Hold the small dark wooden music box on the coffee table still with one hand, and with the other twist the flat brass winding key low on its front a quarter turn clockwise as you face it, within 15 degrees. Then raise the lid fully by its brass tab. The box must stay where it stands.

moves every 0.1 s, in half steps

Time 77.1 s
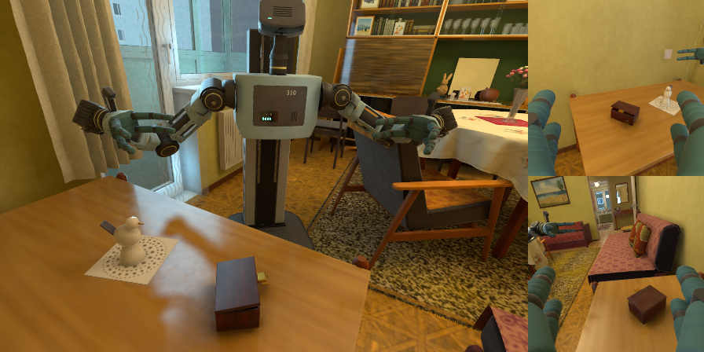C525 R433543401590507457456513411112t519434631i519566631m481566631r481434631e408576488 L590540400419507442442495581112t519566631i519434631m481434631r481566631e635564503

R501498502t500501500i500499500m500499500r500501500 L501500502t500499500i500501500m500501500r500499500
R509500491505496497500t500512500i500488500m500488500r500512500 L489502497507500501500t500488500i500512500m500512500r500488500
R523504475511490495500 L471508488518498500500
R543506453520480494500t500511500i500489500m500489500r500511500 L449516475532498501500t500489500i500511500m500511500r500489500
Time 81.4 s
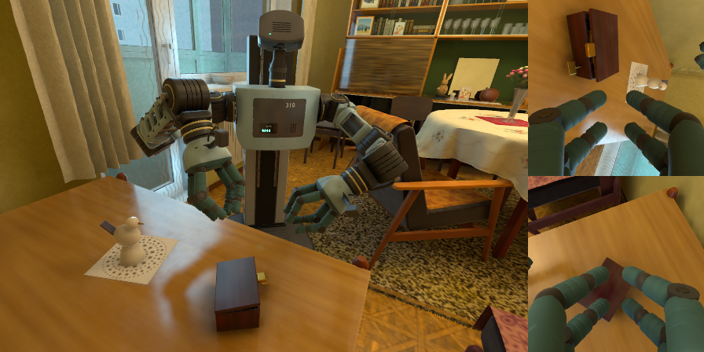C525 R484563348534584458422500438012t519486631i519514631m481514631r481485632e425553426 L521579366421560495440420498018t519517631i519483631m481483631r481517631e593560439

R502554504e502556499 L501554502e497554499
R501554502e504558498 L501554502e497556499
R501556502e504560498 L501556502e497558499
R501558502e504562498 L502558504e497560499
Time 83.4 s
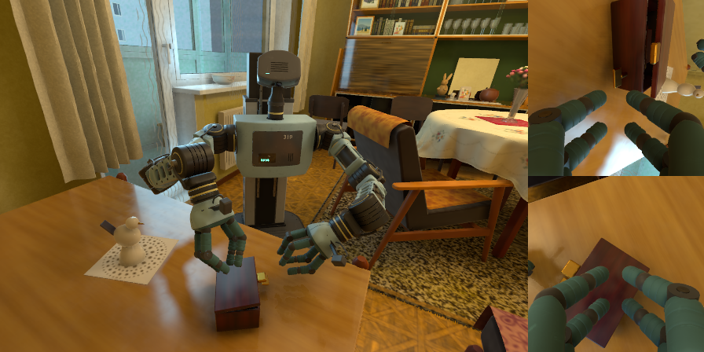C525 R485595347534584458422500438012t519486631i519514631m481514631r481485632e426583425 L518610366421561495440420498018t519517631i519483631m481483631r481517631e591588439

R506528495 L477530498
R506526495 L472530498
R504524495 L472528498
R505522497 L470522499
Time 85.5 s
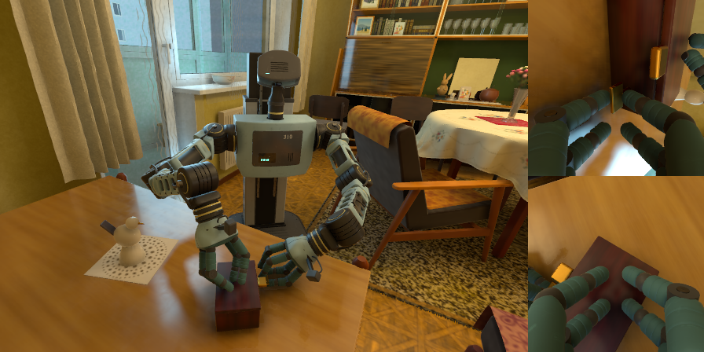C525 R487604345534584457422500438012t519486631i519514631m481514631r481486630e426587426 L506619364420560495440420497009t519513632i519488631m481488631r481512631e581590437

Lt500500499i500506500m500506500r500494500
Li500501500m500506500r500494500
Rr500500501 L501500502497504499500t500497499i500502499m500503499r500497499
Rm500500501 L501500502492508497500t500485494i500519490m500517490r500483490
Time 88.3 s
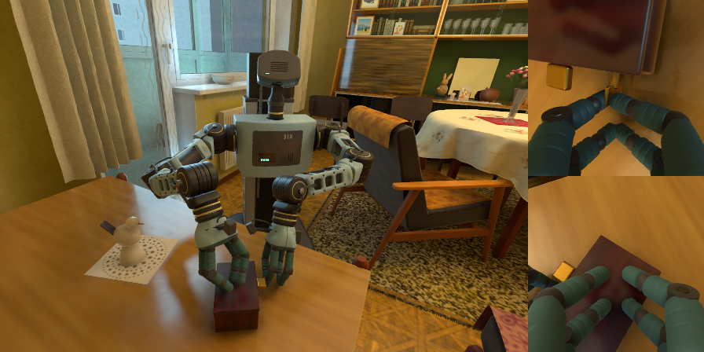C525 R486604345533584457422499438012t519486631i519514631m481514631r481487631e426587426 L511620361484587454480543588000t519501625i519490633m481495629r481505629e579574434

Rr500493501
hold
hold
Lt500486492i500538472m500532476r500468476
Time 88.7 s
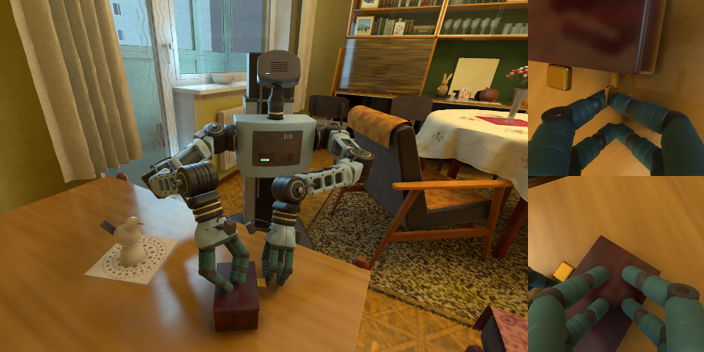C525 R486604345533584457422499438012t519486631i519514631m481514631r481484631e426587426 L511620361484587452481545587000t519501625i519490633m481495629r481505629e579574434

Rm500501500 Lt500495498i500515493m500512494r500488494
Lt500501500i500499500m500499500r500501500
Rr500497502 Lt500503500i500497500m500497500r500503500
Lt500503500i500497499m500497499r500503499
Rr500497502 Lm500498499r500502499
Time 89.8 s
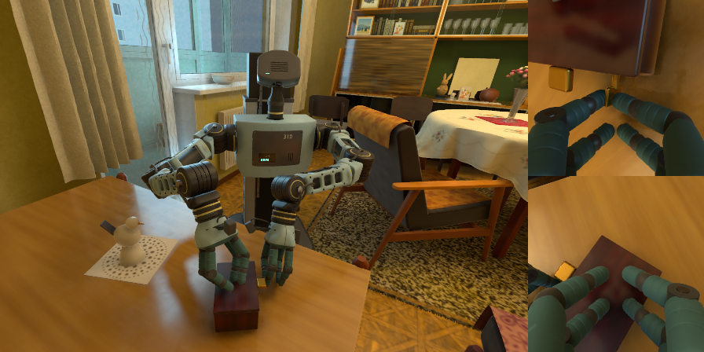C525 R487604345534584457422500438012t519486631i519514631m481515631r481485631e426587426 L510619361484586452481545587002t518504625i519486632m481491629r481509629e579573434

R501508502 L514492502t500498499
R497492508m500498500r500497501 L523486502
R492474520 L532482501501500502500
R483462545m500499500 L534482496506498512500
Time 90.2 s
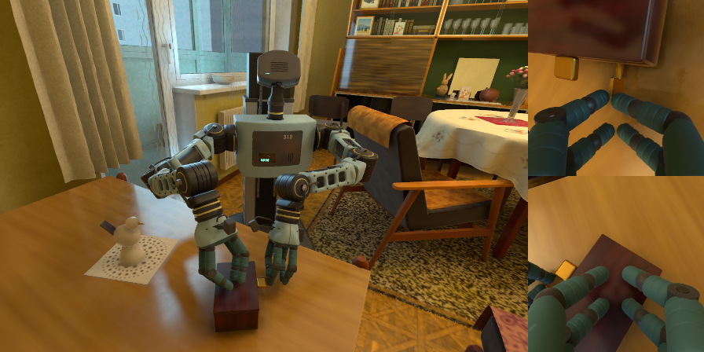C525 R486604346534584458422500438012t519486631i519514631m481513631r481484632e426586426 L513618361484586452481545587001t519503625i519486632m481491629r481509629e582573435

R476456568r500501500 L530482489513496525500
R473464588m500501500r500502499 L521490480520492539500t500506503i500497499m500496501r500504501
R472472600r500503499 L513496473525490548500t500509505i500498499m500495501r500505501
R472476604e434488552 L502502470527490553500t500510505i500499499
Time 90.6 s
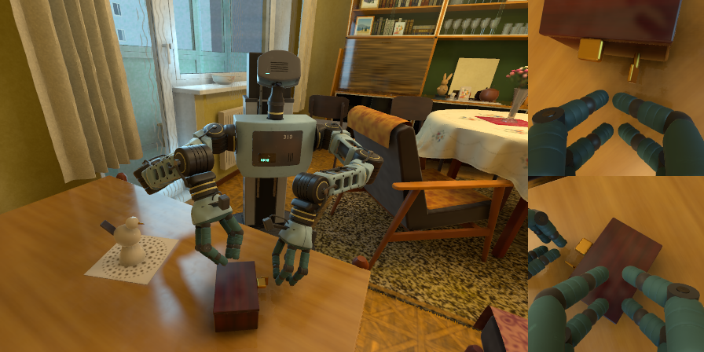C525 R483598356534584457422500438012t519486631i519514631m481513631r481484632e417586432 L517616359473587458473535590003t518504626i519485632m481490630r481510630e586575435

R471478607 L495508469526490552500t500507503m500497501r500503501
R471480607 L491510473524490546500t500504502i500501500m500498501r500502501
R471478607 L490510476521490541500t500503501
R472480604 L491508482516492532500t500502501
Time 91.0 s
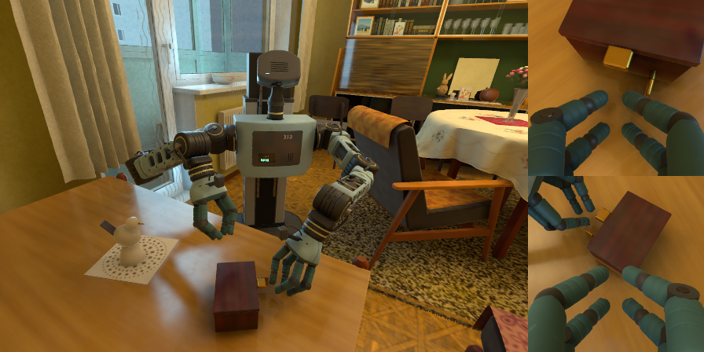C525 R478594374534583456421500438012t519486631i519514631m481514631r481486631e406583442 L515617354450581470460509591012t518513630i519485631m481486631r481514631e582580435

R474482599 L493508486512494523500
R480484584 L495504494506498515500
R484486566
R491492543
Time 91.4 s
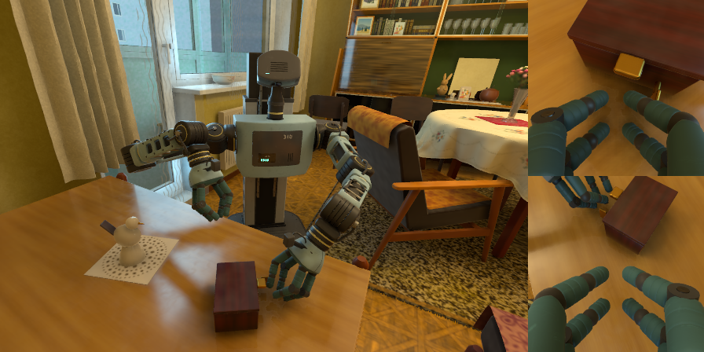C525 R474591388534583457422500438012t519486631i519514631m481514631r481486631e399578452 L513618352442577473458500591013t518515631i519485631m481486631r481514631e579581435

L501500502
R498498510
R500498504
hold
hold
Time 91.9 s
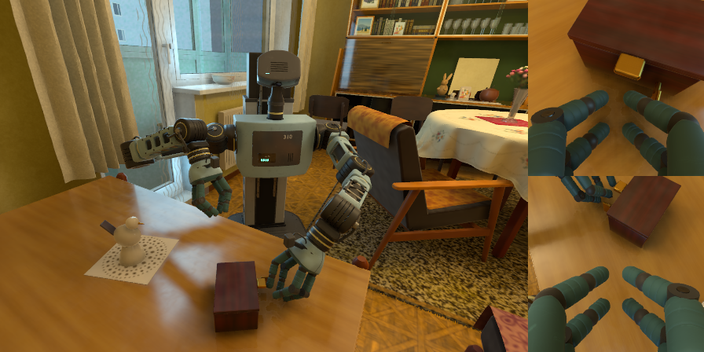C525 R473591391534584457422500438012t519486631i519514631m481514631r481486631e397576454 L513618352441576473458500591013t518515631i519485631m481486631r481514631e579581435

L494500501
L484500499
L479500499500498500500
L479500499
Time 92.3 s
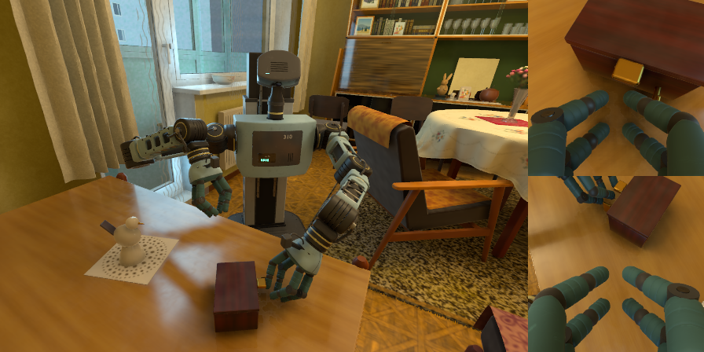C525 R473591391534584457422500438012t519486631i519514631m481514631r481486631e397576454 L512619351441576473458500591013t518515631i519485631m481486631r481514631e577581435

L482500500
L488498499
L494492501
L498484501498498501500
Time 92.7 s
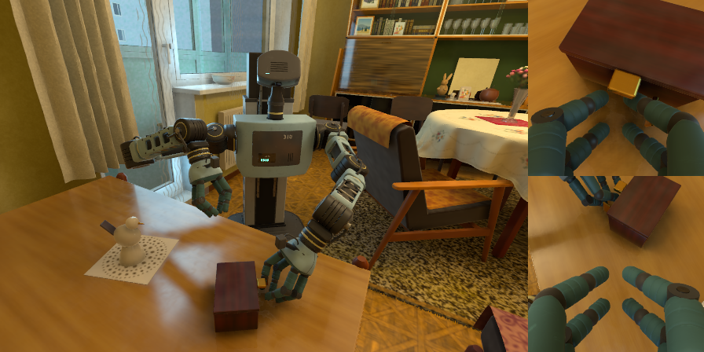C525 R473591391534584458422500438012t519486631i519514631m481514631r481486631e397576454 L509618351442577473457500590013t518515631i519485631m481486631r481514631e575580435

L501474502499496503500
L502464504498492505500
L498452505496488506500
L494442505496486509500e532488501
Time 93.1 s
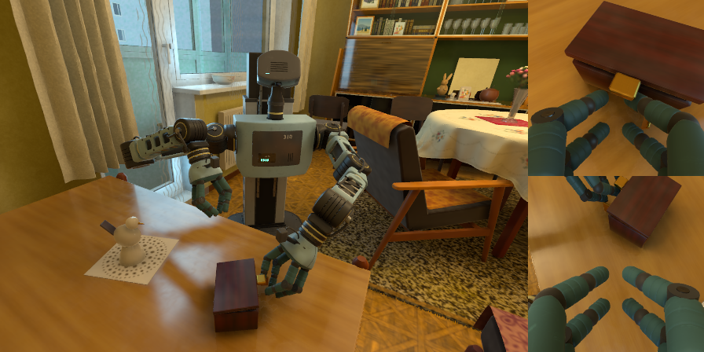C525 R473591391534584458422500438012t519486631i519514631m481514631r481486631e397576454 L509615351441575471455500589013t518515631i519485631m481486631r481514631e577580435

L486434503494482510500e525484501
L477428503493480513500e521480501
L465426502491480513500t500499500
L456430502491478513500
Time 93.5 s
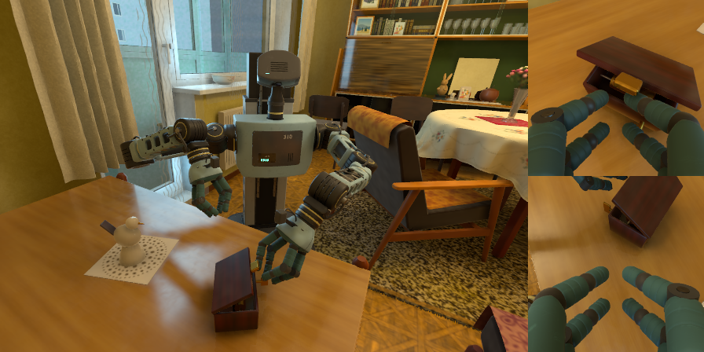C525 R473591391534584458422500438012t519486631i519514631m481514631r481486631e397576454 L505603351441570461445500583014t518515631i519485631m481486631r481514631e581577435

L445436501491478513500
L436444499490478512500
L430454500488478513500
L428462499488478513500
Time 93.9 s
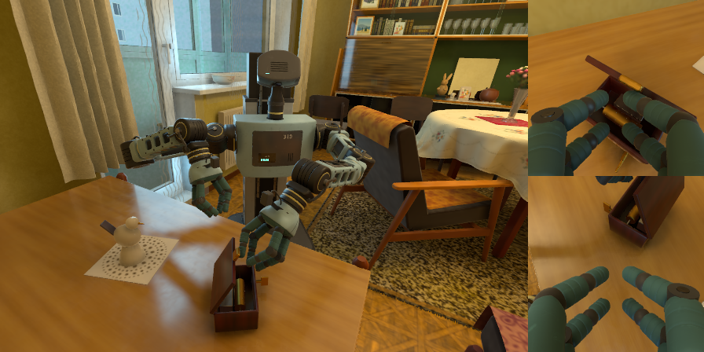C525 R473591391534584458422500438012t519486631i519514631m481514631r481486631e397576454 L496594350442565450435500576013t518514631i519485631m481486631r481514631e577573434

L430474500490480512500
L436482499491482509500
L445490499493486508500
L454496499492488506500
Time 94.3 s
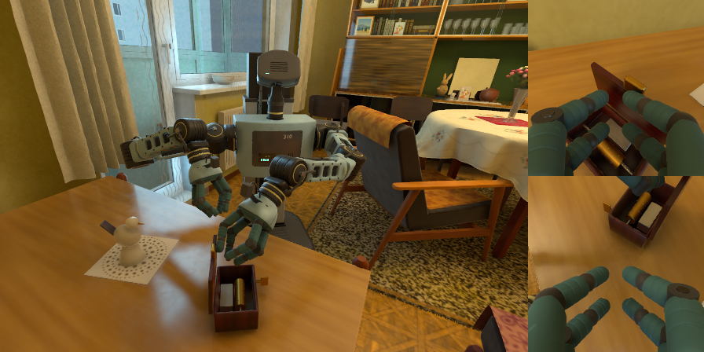C525 R473591391534584458422500438012t519486631i519514631m481514631r481486631e397576454 L485590350444559442427499569012t518514631i519485631m481486631r481514631e570572434

L464498500494490505500t501501500e472492503
L474500502
hold
hold
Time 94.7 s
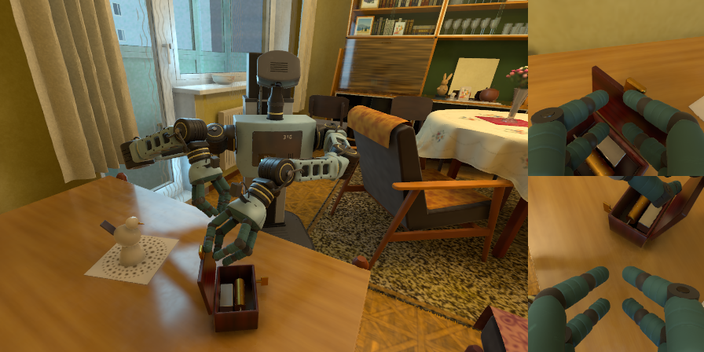C525 R473591391534584458422500438012t519486631i519514631m481514631r481486631e398577454 L481590349446556438425499566013t519514631i519485631m481486631r481514631e566571435

hold
Lt500501501
hold
Lt499502501
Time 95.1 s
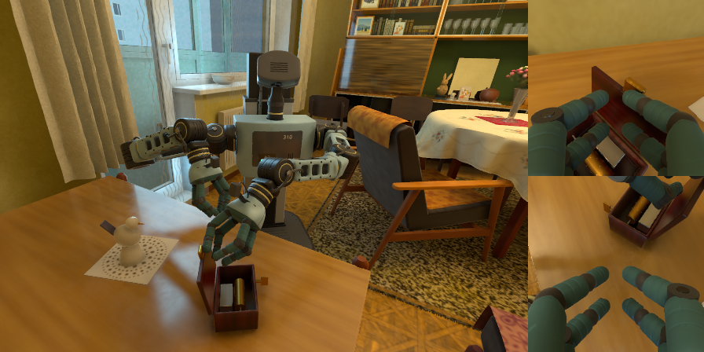C525 R473591391534584457422500438012t519486631i519514631m481514631r481486631e398577454 L480590349446556438424500565012t519514631i519485631m481486631r481514631e566571435

hold
hold
hold
hold
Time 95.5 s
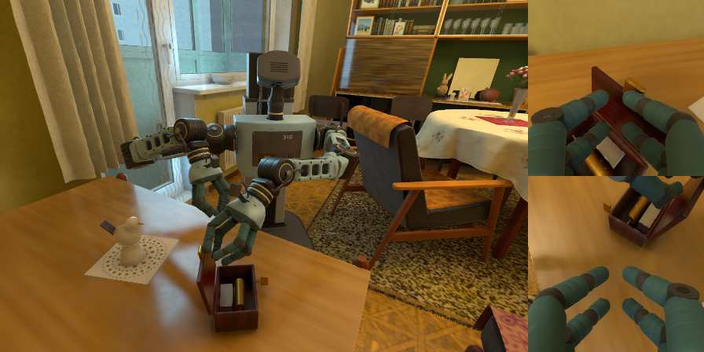C525 R473591391534584458422500438012t519486631i519514631m481514631r481486631e397577454 L480590349446556438424499565012t518514631i519485631m481486631r481514631e566571435

hold
L511494503t500508500i500495500m500494500r500506500
L522490504t500520500i500486500m500485500r500515500
L539482509t500522499
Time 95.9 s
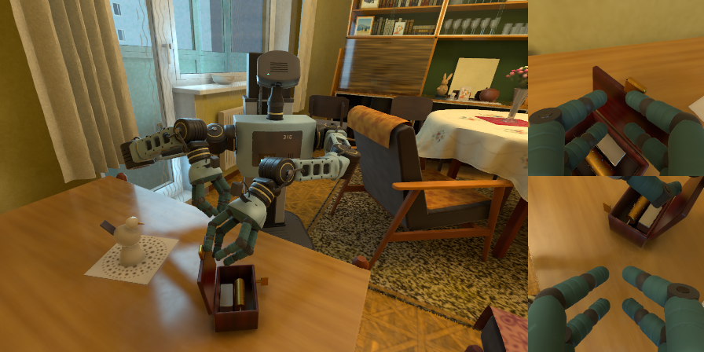C525 R473591391534584458422500438012t519486631i519514631m481514631r481486631e397577454 L481590350446556438424500566022t518520631i519481631m481481631r481519631e568571435

L551474517t500519499
L559466528t500509499
L565460539t500497500
L563460544t500493501
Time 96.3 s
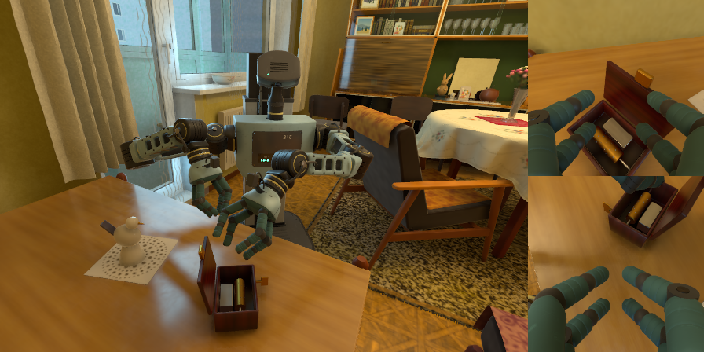C525 R473591391534584458422500438012t519486631i519514631m481514631r481486631e397577454 L490585353446556437424500565049t518537630i519472631m481471631r481529631e578571434

L559462544t500493501
L549468538
L540474529500500500500t500498500e545492509
L525484519e530490507
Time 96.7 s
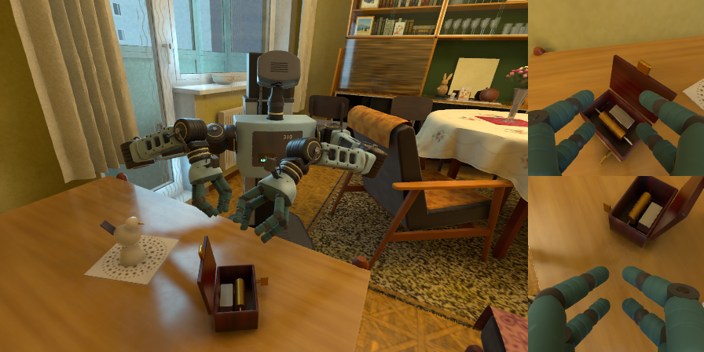C525 R473591391534584458422500438012t519486631i519514631m481514631r481486631e397577454 L497580359446556437424500565042t518530631i519471631m481471631r481529631e589570436

L514490511e515492503
hold
L502498504
hold
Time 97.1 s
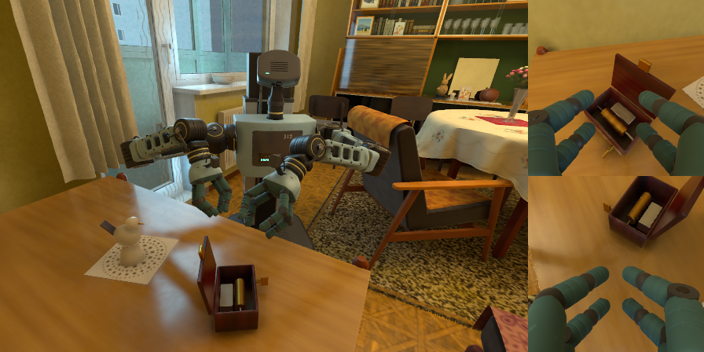C525 R473591391534584458422500438012t519486631i519514631m481514631r481486631e397576454 L500579360446556437424500565042t518529631i519471631m481471631r481529631e591569436

hold
hold
hold
hold
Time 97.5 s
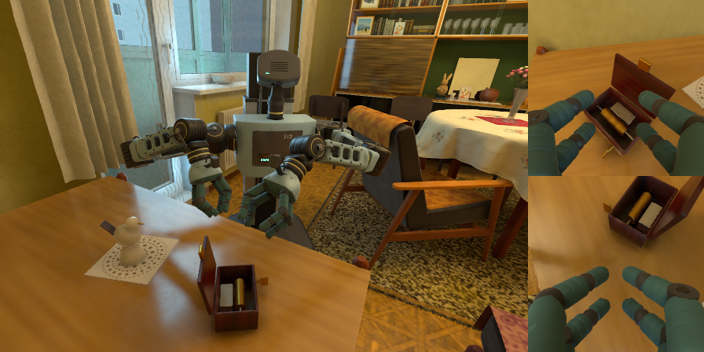C525 R473591391534584458422500438012t519486631i519514631m481514631r481486631e397576454 L500579360446556437424500565042t518529631i519471631m481471631r481529631e591569436

hold
hold
hold
hold
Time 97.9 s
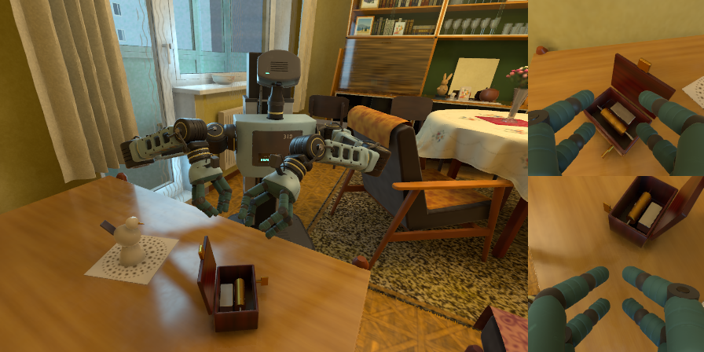C525 R473591391534584458422500438012t519486631i519514631m481514631r481486631e397576454 L500579360446556437424500565042t518529631i519471631m481471631r481529631e591569436

hold
hold
hold
hold
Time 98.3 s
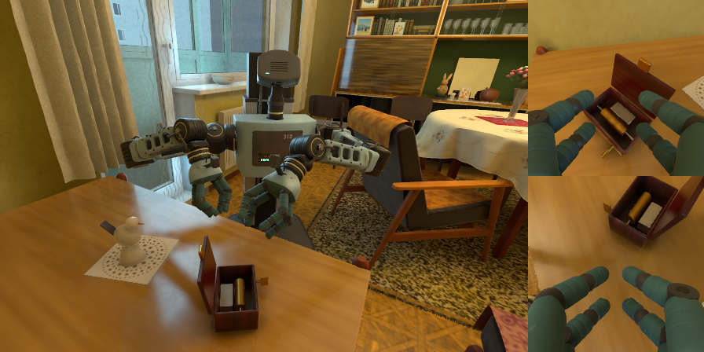C525 R473591391534584458422500438012t519486631i519514631m481514631r481486631e397576454 L500579360446556437424500565042t518529631i519471631m481471631r481529631e591569436

hold
hold
hold
hold
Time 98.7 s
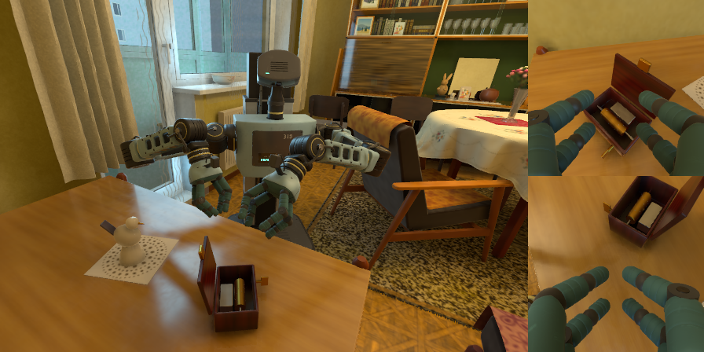C525 R473591391534584458422500438012t519486631i519514631m481514631r481486631e397576454 L500579360446556437424500565042t518529631i519471631m481471631r481529631e591569436

hold
hold
hold
hold
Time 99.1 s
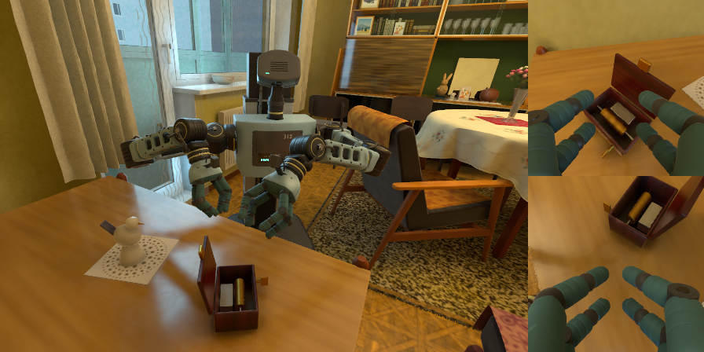C525 R473591391534584458422500438012t519486631i519514631m481514631r481486631e397576454 L500579360446556437424500565042t518529631i519471631m481471631r481529631e591569436

hold
hold
hold
hold
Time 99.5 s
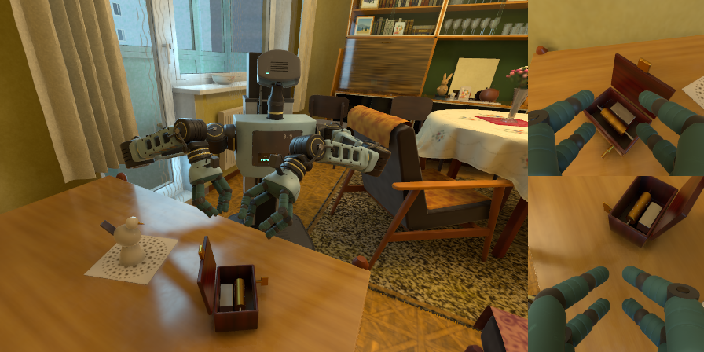C525 R473591391534584458422500438012t519486631i519514631m481514631r481486631e397576454 L500579360446556437424500565042t518529631i519471631m481471631r481529631e591569436

hold
hold
hold
hold
hold
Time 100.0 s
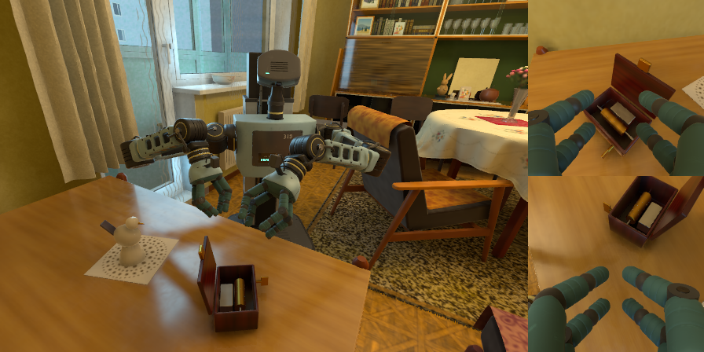C525 R473591391534584458422500438012t519486631i519514631m481514631r481486631e397576454 L500579360446556437424500565042t518529631i519471631m481471631r481529631e591569436

hold
hold
hold
hold
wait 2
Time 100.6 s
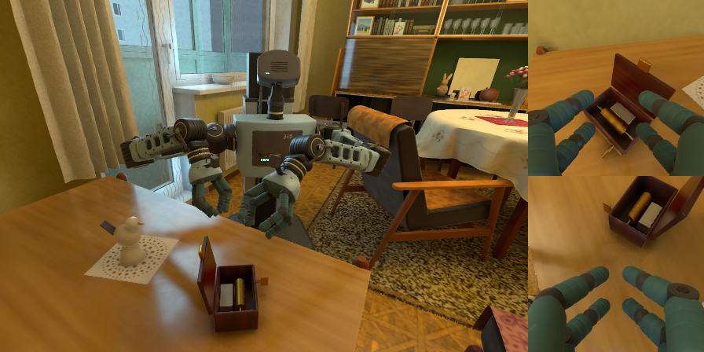C525 R473591391534584458422500438012t519486631i519514631m481514631r481486631e397576454 L500579360446556437424500565042t518529631i519471631m481471631r481529631e591569436

hold
hold
hold
hold
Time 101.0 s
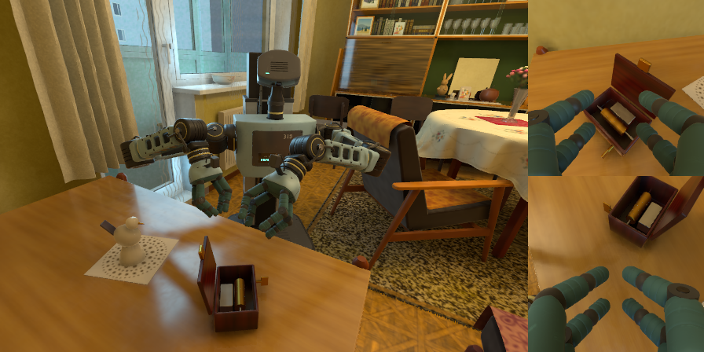C525 R473591391534584458422500438012t519486631i519514631m481514631r481486631e397576454 L500579360446556437424500565042t518529631i519471631m481471631r481529631e591569436

done
